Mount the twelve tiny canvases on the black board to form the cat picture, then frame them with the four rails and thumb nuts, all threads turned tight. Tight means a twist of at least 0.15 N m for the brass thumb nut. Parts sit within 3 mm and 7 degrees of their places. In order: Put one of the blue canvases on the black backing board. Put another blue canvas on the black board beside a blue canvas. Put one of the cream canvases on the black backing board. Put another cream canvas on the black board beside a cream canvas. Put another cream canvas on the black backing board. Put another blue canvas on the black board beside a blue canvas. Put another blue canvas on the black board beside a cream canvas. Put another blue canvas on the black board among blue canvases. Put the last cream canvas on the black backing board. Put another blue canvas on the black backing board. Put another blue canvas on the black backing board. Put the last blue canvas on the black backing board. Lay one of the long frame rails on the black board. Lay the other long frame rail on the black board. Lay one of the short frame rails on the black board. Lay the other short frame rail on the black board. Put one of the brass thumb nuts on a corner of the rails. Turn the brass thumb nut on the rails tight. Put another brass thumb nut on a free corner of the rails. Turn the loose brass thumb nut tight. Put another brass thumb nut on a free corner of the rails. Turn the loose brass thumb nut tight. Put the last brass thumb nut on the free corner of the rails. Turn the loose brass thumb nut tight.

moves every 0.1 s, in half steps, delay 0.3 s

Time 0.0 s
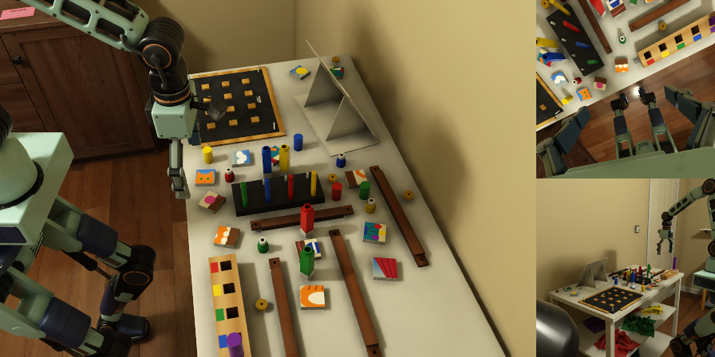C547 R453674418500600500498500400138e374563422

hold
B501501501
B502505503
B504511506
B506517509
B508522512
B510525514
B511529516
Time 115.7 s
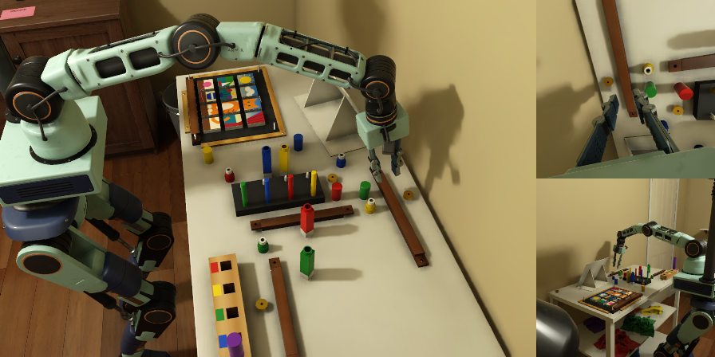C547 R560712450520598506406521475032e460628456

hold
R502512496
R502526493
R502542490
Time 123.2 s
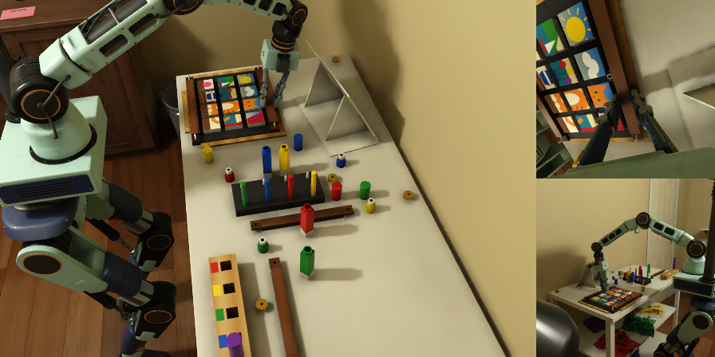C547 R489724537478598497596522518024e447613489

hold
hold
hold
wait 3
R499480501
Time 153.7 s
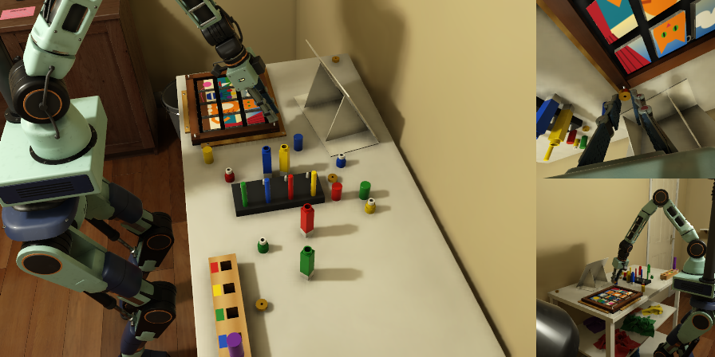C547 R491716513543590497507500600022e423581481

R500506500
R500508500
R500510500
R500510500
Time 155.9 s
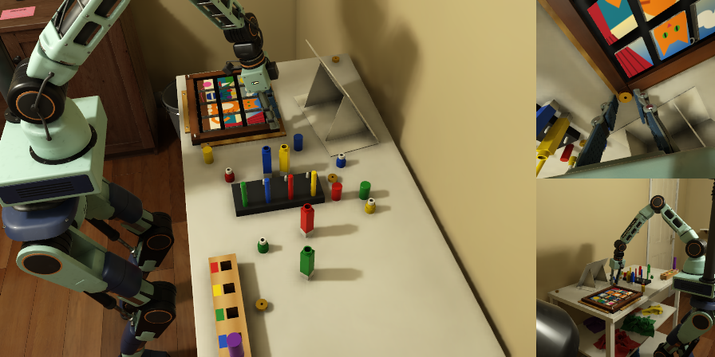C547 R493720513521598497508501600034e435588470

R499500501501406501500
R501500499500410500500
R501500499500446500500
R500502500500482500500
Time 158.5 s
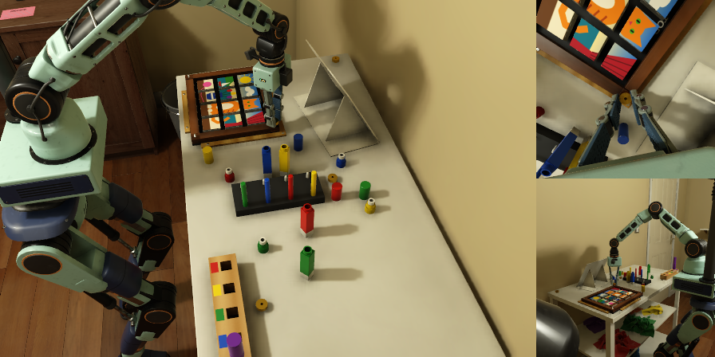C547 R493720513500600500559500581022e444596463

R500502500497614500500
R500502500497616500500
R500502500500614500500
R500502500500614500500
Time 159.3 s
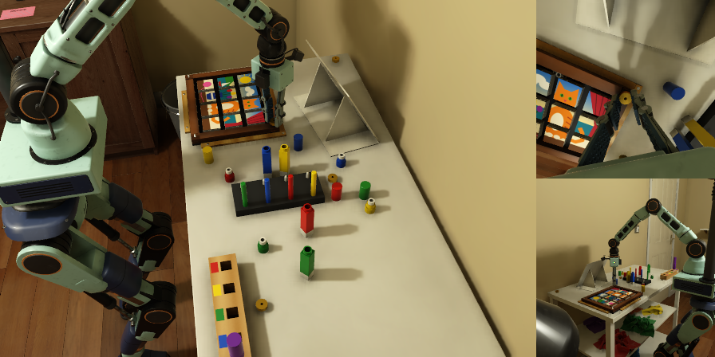C547 R492720513500600500569501428022e437592478

R501502499499614499500
R501502499499614499500
R501502499497614500500
R501502499497616500500
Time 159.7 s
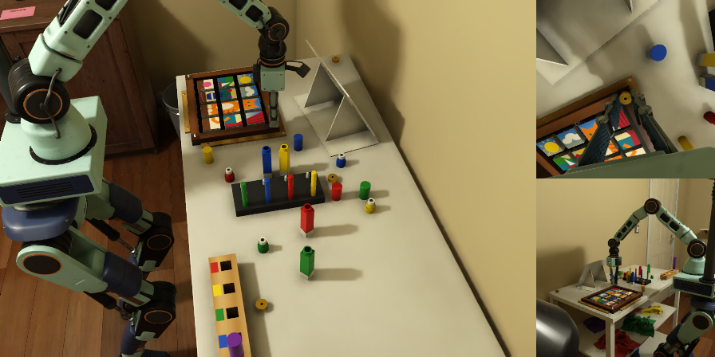C547 R492720513499600501490501401022e433592486

R501502499497614500500
R501502499497616500500
R501502499497614500500
R501502499497614500500
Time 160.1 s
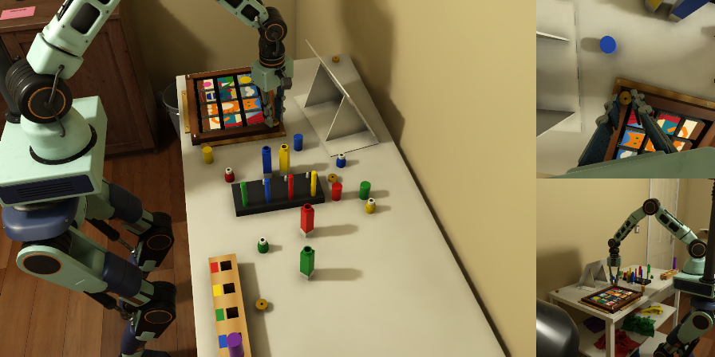C547 R492720513500600501417500444022e429592493

R501500499499614499500
R501500499499616499500
R501500499499614501500
R501500499497606500500
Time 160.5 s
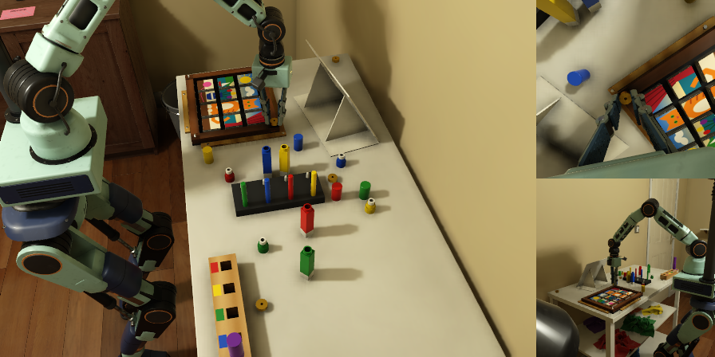C547 R492720513500600501404500527022e425594501

R501500499499572499500
R501500499499532499510
R501500499499508499509
R501500499500488500500
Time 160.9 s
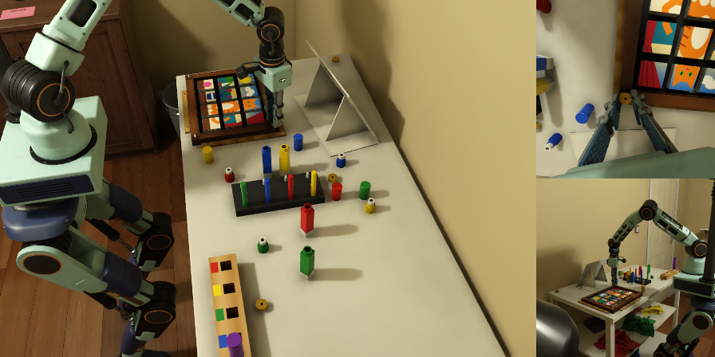C547 R492720513500600500453500588022e422598509

R499500501500444500500
R499500501500404500500
R499500501500384500500
R500500500500382500500
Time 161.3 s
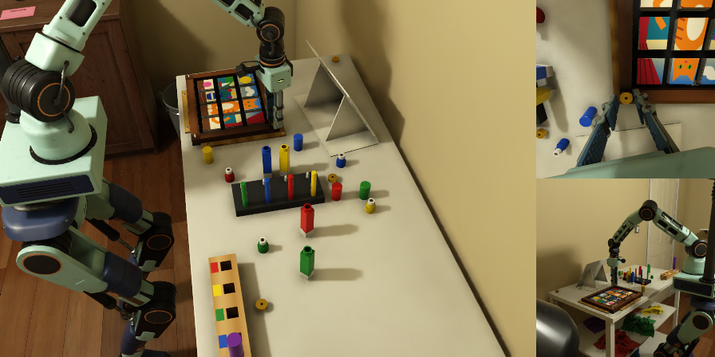C547 R493720513500600500452500588031e422599509

R500500500500382500500
R500500500500382500500
R500500500501382501500
R499500499501384501500
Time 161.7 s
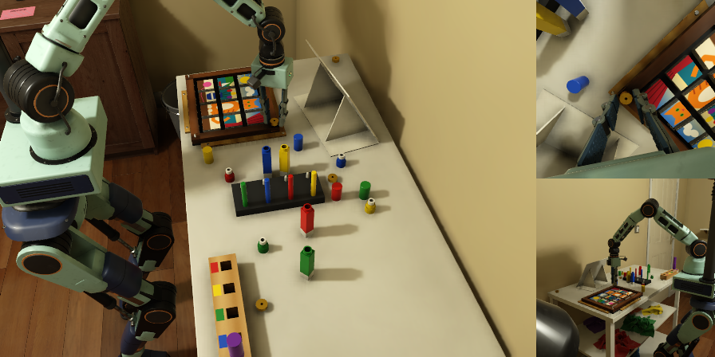C547 R493720513500600500402500521031e425595503

R500498500500384500500
R499498501500382500500
R500500500500384500500
R501500499501384501500
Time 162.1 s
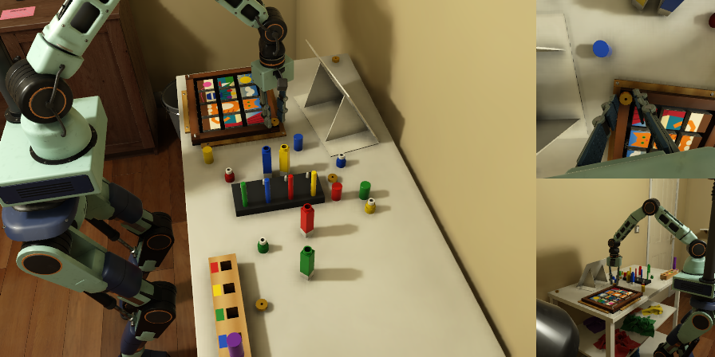C547 R493720513500600500423500437031e429593494

R500500500501384501500
R500500500500384500500
R497500500500382500500
R499500501500382500500
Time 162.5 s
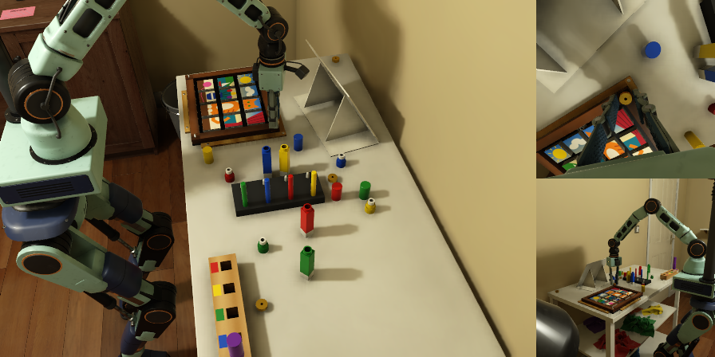C547 R493720513500600500500500400031e433591487

R500500500500382500500
R500500500499384501500
R500500500500386503500
R500500500501386501500
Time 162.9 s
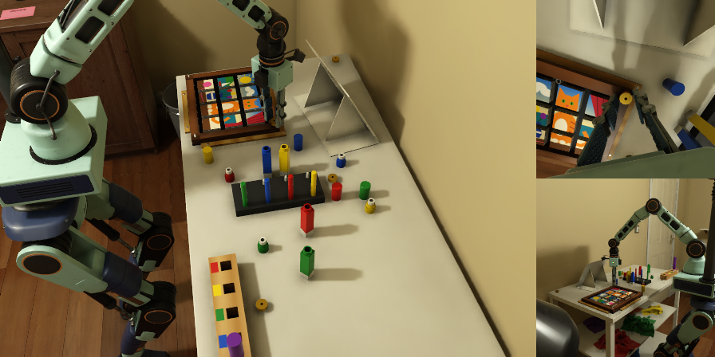C547 R493720513500600500579500438031e436592479

R499500499501382501500
R500500500500382500500
R501500501500384500500
R499500501501384501500
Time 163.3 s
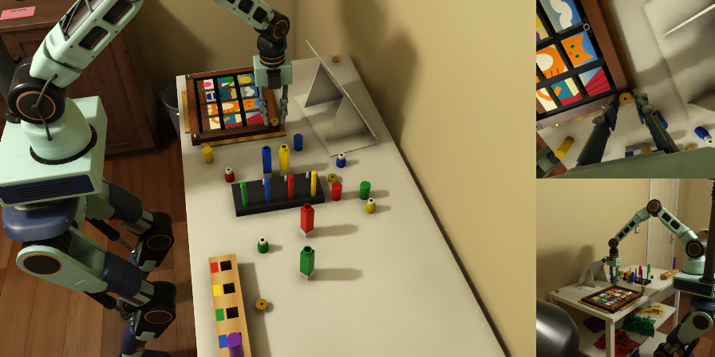C547 R493720513500600500598500522031e440593471

R500500500501384501500
R499502499501382501500
R500500500501384501500
R500500500501384499500
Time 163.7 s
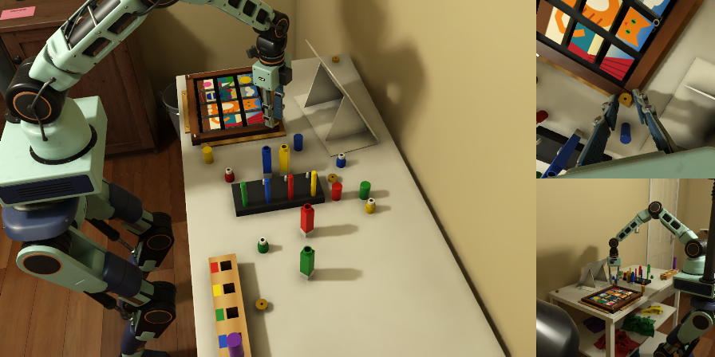C547 R493719513500600500545500589031e444596464

R500500500501384499500
R499500501500390500477
R500500500501426501500
R500500500501466501500
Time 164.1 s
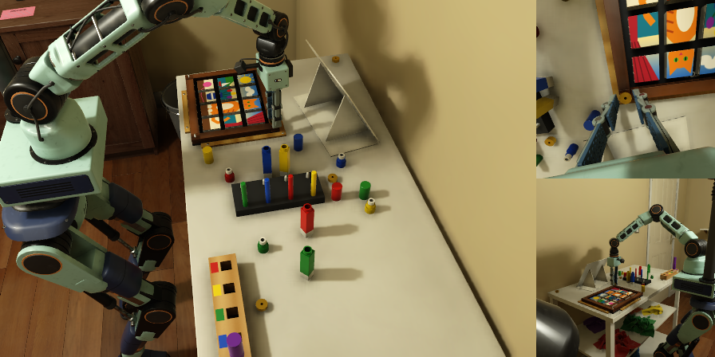C547 R493720513501600500459500591031e447600456

R500500500500488500500
hold
hold
R500500500500552500500
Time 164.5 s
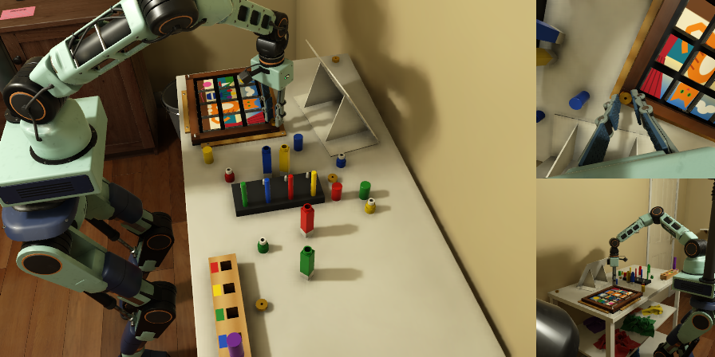C547 R493719513500600500422500563024e449603451

R500502500500600500500
R499502501500616500500
R500502500500618500500
R500502500499618501500
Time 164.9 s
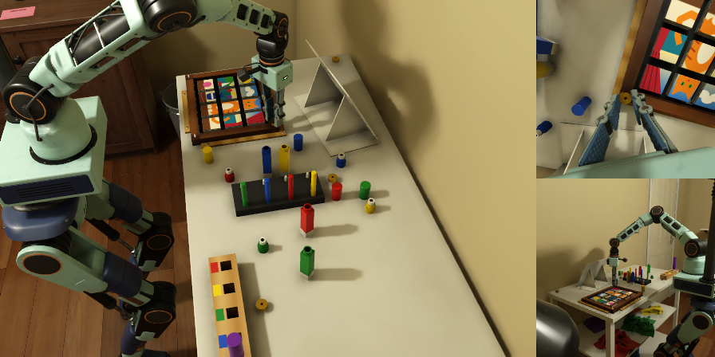C547 R493719513500600500441500580024e449602453

R500502500499618501500
R500502500499620499500
R500502500497618500500
R500502500497618500500
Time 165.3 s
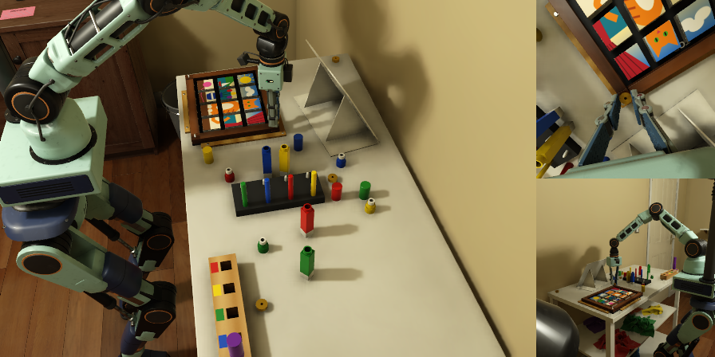C547 R493720513500600500525500597024e445598460

R500502500497618500500
R500502500497618500500
R500502500500618500500
R500502500500618500500
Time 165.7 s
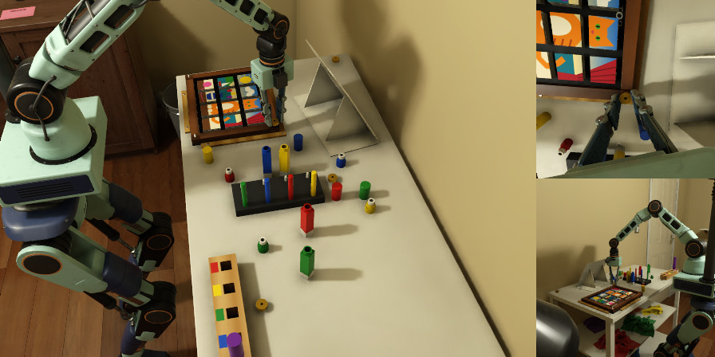C547 R493720513500600500591500540024e442594468

R500502500499618501500
R500502500499616501500
R500500500499616499500
R500500500499618499500
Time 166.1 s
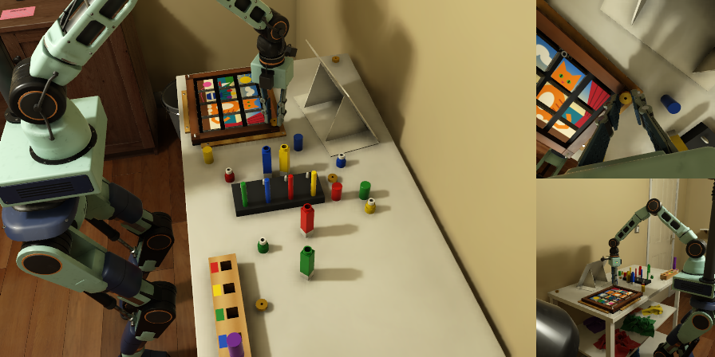C547 R493720513500600500588500453024e438592475

R500500500499620499500
R500500500497618500500
R500500500499618501500
R500500500499618499500
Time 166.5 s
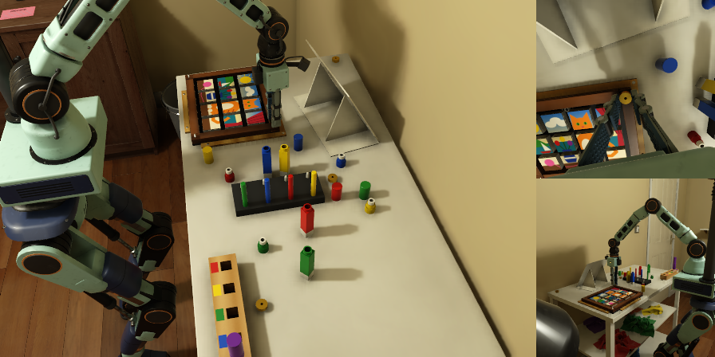C547 R492720513500600501520501402024e434591483

R500500500499618499500
R501500499497616500500
R501500499499616501500
R501500499500618500500
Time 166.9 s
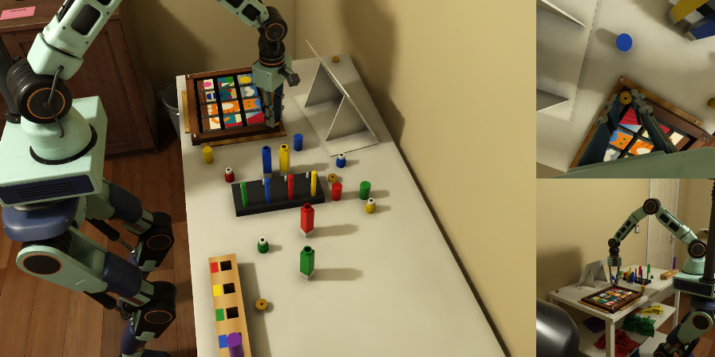C547 R492720513500600501435501424024e430592491

R501500499497618500500
R501500499497618500500
R501500499499618499500
R501500499499616499500
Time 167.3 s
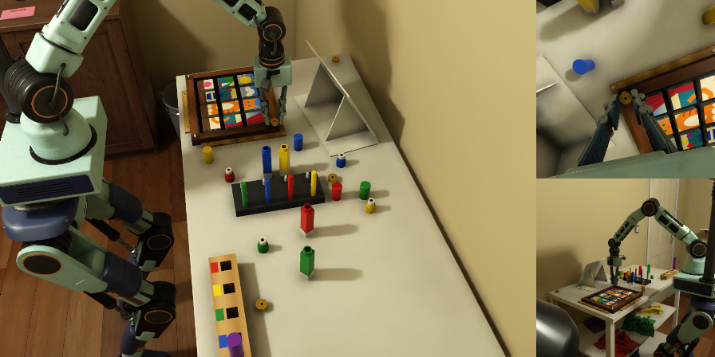C547 R492720513500600501400500502024e426593499

R501500499499610499500
R503500500499574499500
R500500500499532499510
R500500500500508500507
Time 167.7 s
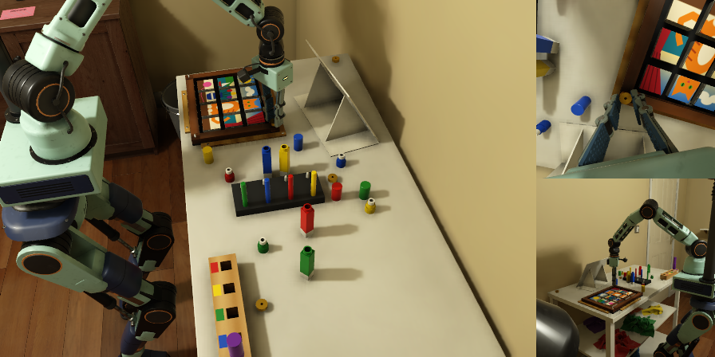C547 R492720513500600501439500579024e423597507

R500500500500488500500
R500500500499444499500
R500500500499404499500
R500500500499388501500
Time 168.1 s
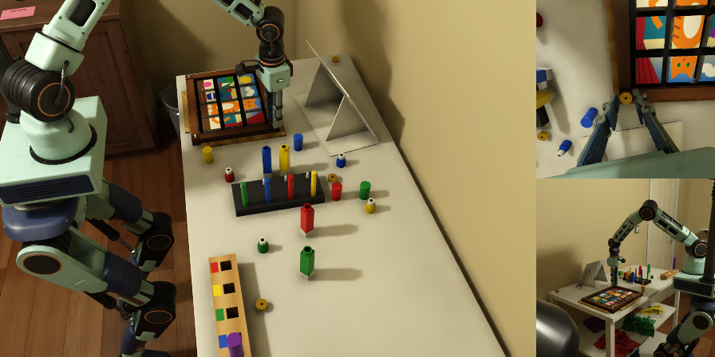C547 R493720513500600501459499591031e421598510

R500500500499382501500
R500500500501382501500
R497500500501382501500
R500500500500384500500
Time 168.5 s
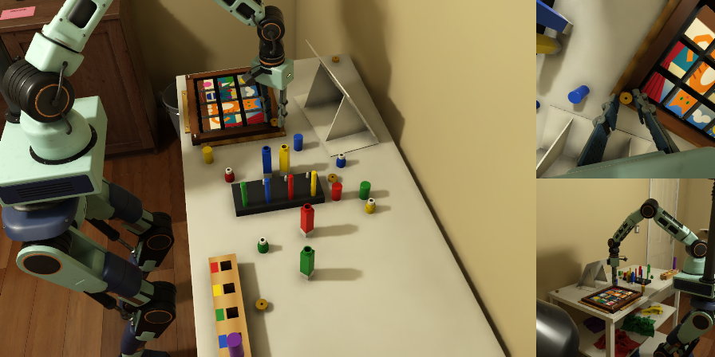C547 R493720513500600500409500542031e424596505

R499500501500384500500
R500498500501382501500
R500500500501382501500
R500502500501384501500
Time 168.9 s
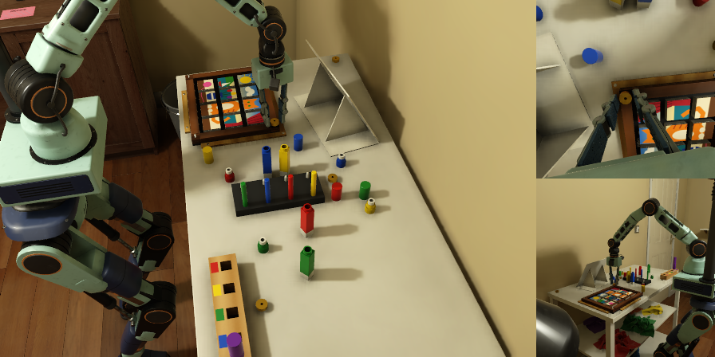C547 R493720513500600500410500456031e427593497

R500500500500384500500
R500498500500382500500
R499500499501384501500
R500500500501386501500
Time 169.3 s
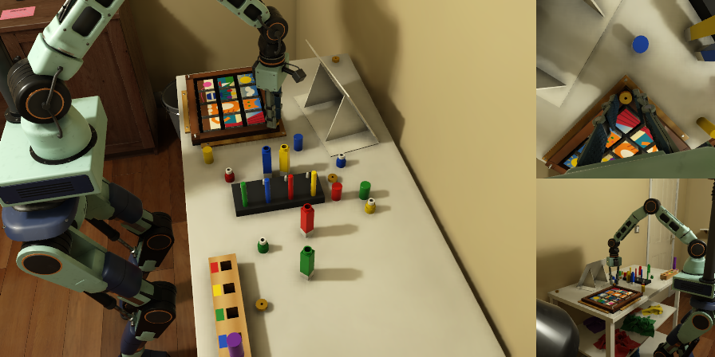C547 R493720513500600500479500402031e431592489

R500500500500384500500
R500500500500384500500
R499502499500382500500
R500500500501384501500
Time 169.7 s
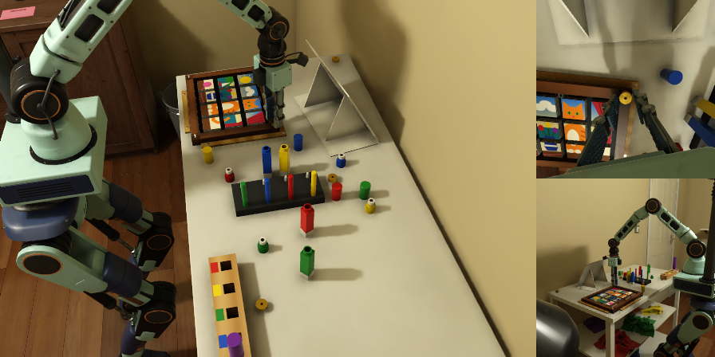C547 R493720513500600500562500422031e435591481

R499500501501384501500
R500500500500382500500
R500500500500382500500
R500500500500384500500
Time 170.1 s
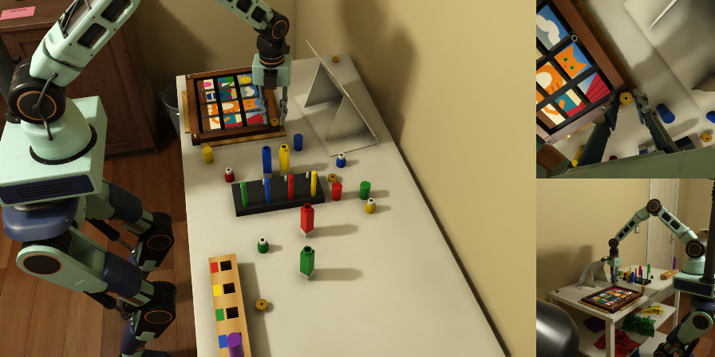C547 R493720513500600500600500499031e439593473

R500502500500384500500
R499500501501382501500
R500500500501382501500
R501500499500382500500
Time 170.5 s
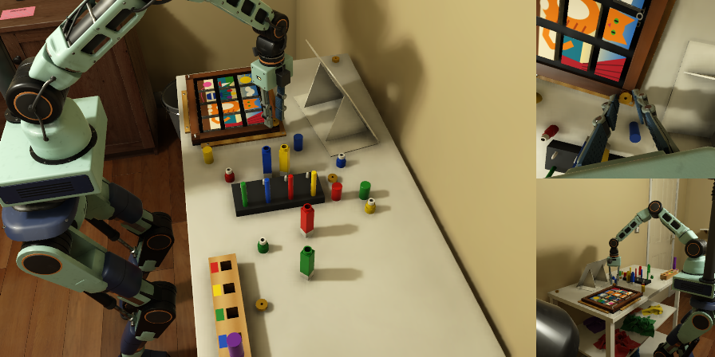C547 R493720513500600500564500577031e443595466

R500500500500382500500
R499500501501384501500
R500500500501390501478
R500500500500426500500
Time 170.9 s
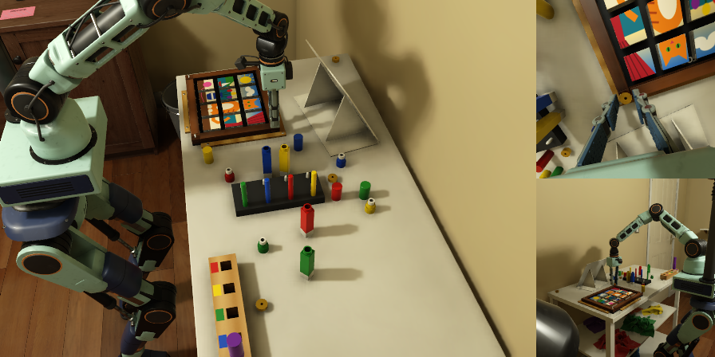C547 R493719513501600500480500598031e446599458

R500500500500466500500
hold
hold
hold
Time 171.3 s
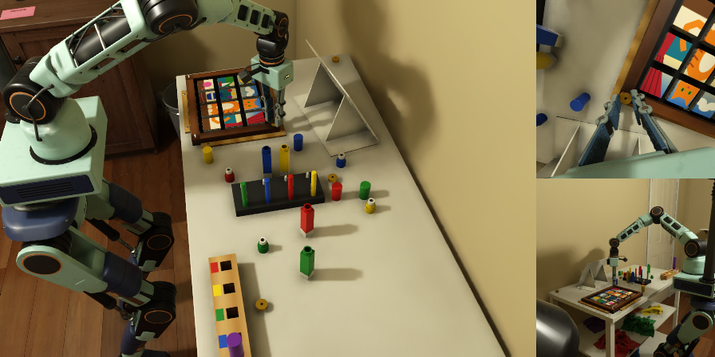C547 R493719513500600500423500564023e449603452

R499502501500550500500
R499502501500600500500
R499502501500618500500
R499502501500618500500
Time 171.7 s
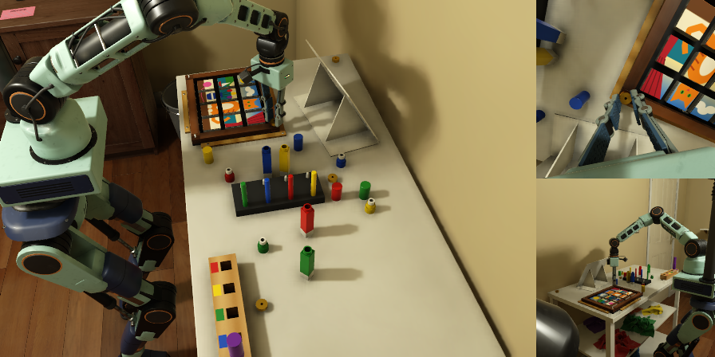C547 R493719513500600500425500566022e449603452

R500502500499618499500
R500502500499616499500
R500502500499616499500
R500502500499618499500
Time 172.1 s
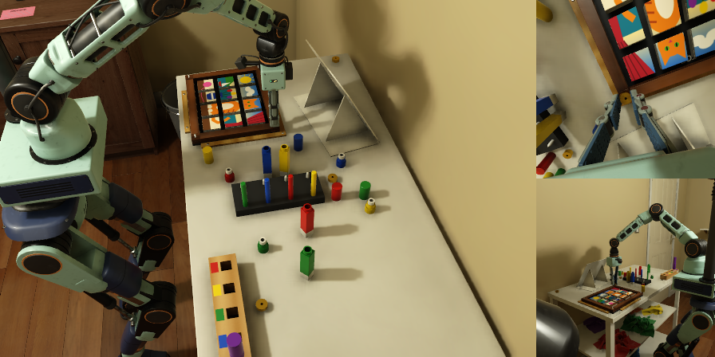C547 R493719513500600500504500600022e446599458

R500502500497618500500
R500502500499616501500
R500502500500616500500
R499502499497618500500
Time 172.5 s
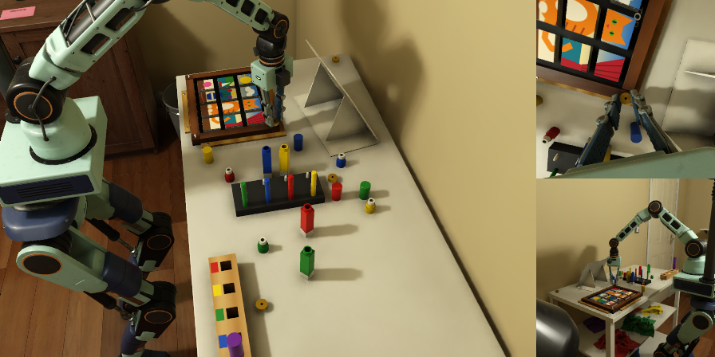C547 R493720513500600500581500559022e442595466

R499502499497618500500
R499502499500618500500
R499502499500618500500
R499502499497618500500
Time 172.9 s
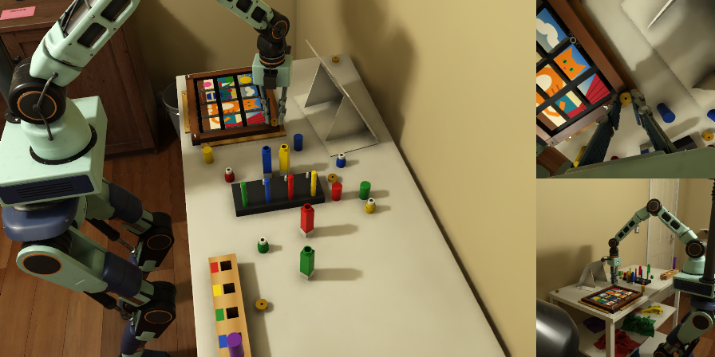C547 R493720513500600500597500475022e439592474

R499502499499616501500
R499502499499616501500
R499502499497620500500
R500502500497618500500
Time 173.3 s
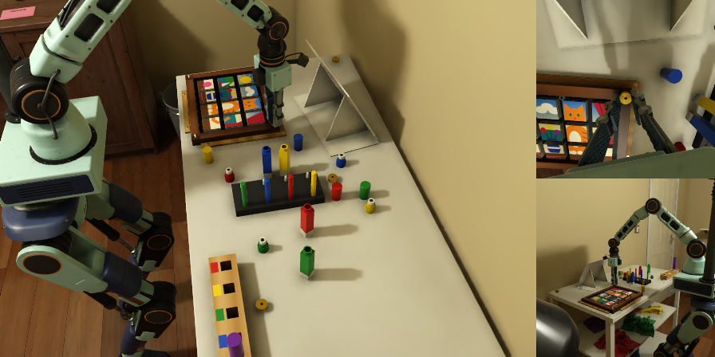C547 R493720513500600500541501409022e435591481

R500502500497618500500
R500500500497618500500
R500500500499618499500
R500500500500618500500
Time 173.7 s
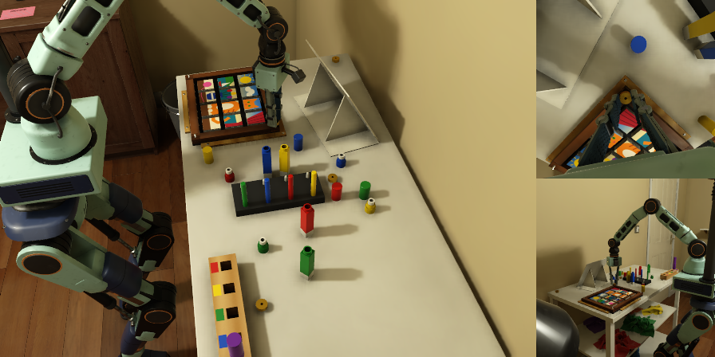C547 R493720513500600501454501411022e431592489

R500500500500618500500
R500500500497618500500
R500500500497618500500
R500500500499618499500
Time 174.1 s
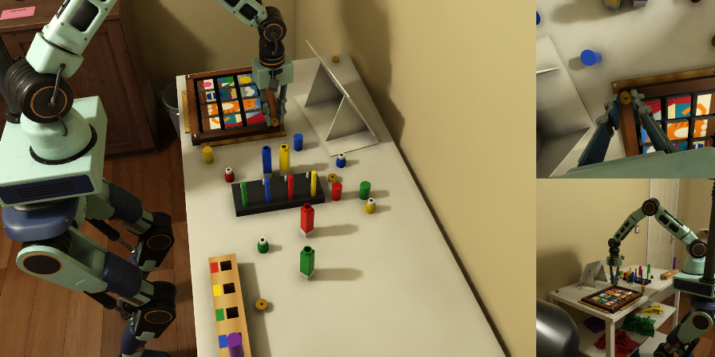C547 R493720513500600501402500481022e427593497

R501500501499618499500
R501500501499610499500
R503500500499574499500
R501500499499534499510
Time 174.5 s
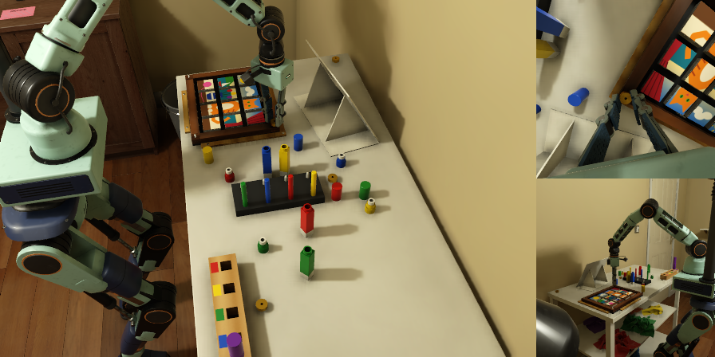C547 R492720513500600500424500565022e423596505

R501500499499506499509
R500500500500486500500
R499500501500444500500
R500500500500404500500
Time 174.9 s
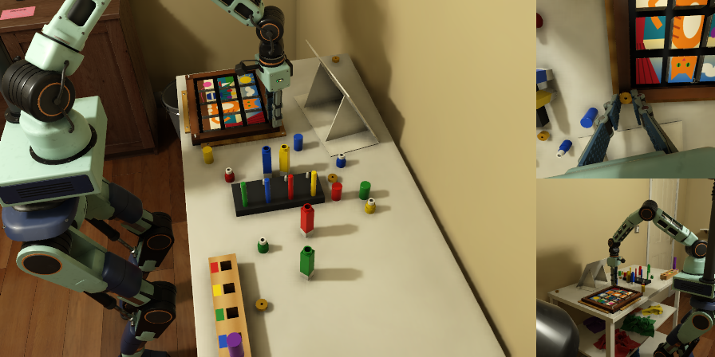C547 R493720513500600500460500592027e421599510

R500500500500386500500
R500500500500384500500
R500500500500382500500
R500500500500382500500
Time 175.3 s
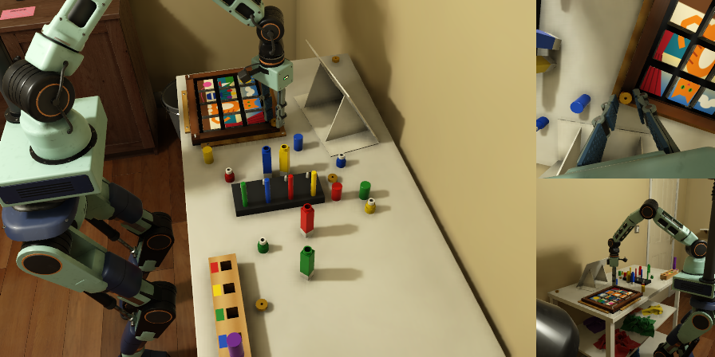C547 R493720513500600500421500561032e423597507

R500500500500384500500
R499500499501384501500
R500500500501384501500
R500500500500384500500
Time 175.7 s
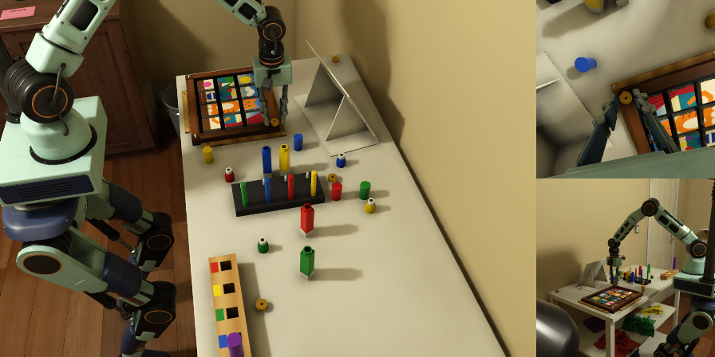C547 R493720513501600500403501476031e426593499

R500500500500384500500
R500500500500382500500
R500500500501384501500
R500500500500384503500
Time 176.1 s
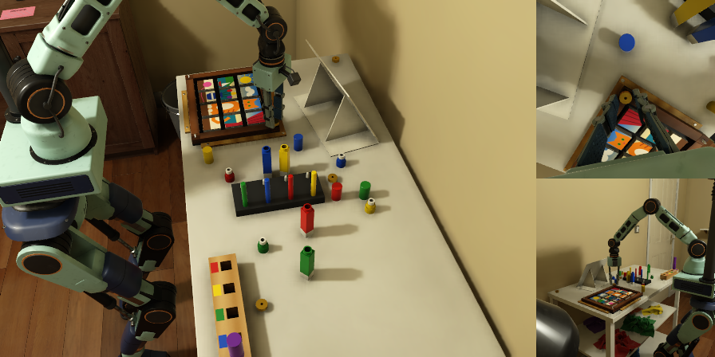C547 R492720513500600500457500410031e430592491

R500500500500384500500
R499502499500382500500
R499500499500382500500
R500500500501384501500
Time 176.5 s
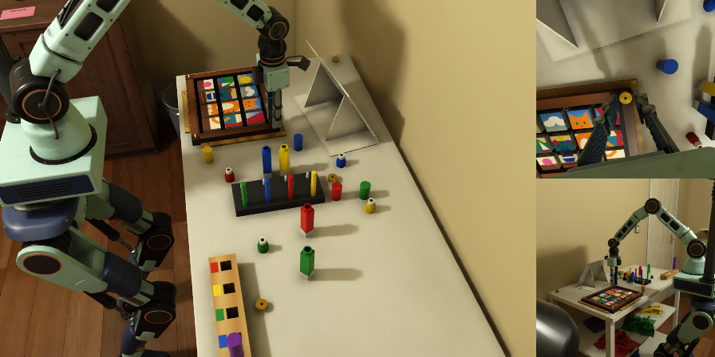C547 R493720513500600500543500410031e434592483

R500502500501384501500
R500502500500384500500
R499500501500382500500
R499500501500382500500
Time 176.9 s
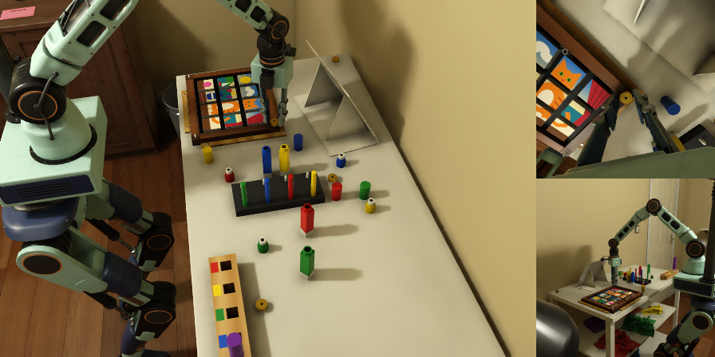C547 R493720513500600500597500477031e438592475

R501500499501382501500
R500500500501382501500
R500500500500384500500
R499502501500384500500
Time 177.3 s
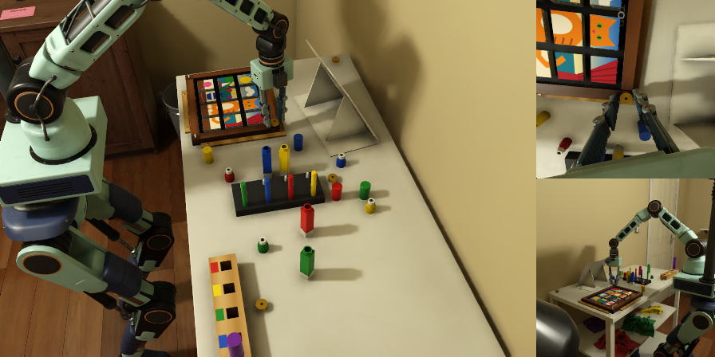C547 R492720513500600500579500561031e442594468

R500500500501382501500
R500500500501384501500
R500500500500384500500
R500502500500390500477
